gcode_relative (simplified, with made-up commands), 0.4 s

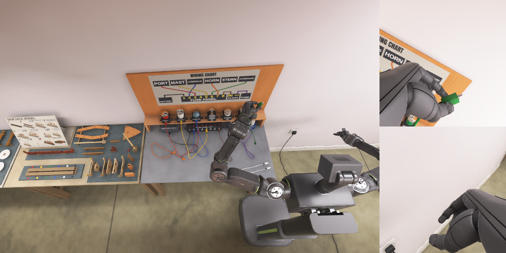R 539 -474 97, 49 32 -81, 37 -92 -14, 12, tips 13 22 105, 13 57 106, 5 36 62, -9 33 56, -18 33 50. L 415 290 705, 37 -88 -30, -92 -39 1, 2, tips 13 -30 104, 13 -50 105, 6 -38 52, -9 -37 47, -18 -35 43. Base. Camera -166 593 1538, 50 5 -87, -2 -100 -6

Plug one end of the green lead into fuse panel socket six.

T1 G91 G1 X0.1 Y0.4 Z0.1 A0.0 B0.0 C0.0 S11.8
T2 G91 G1 X-19.1 Y48.9 Z-79.8 A1.4 B0.0 C4.7 S0.2
